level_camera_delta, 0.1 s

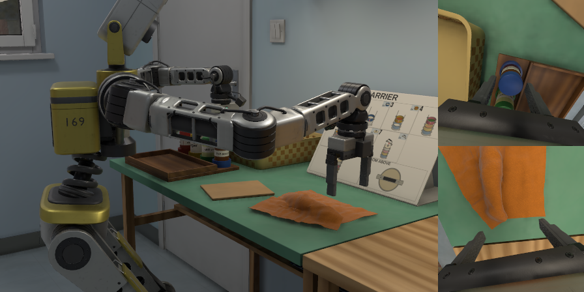R 299 356 1244, -2 100 2, 77 0 63, 110. L 5 346 1763, 0 100 0, -83 0 -56, 60. Base. Camera 446, 0 20 98, 100 1 0

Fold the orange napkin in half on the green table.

R500500500 L503467495500500500500 B500500500
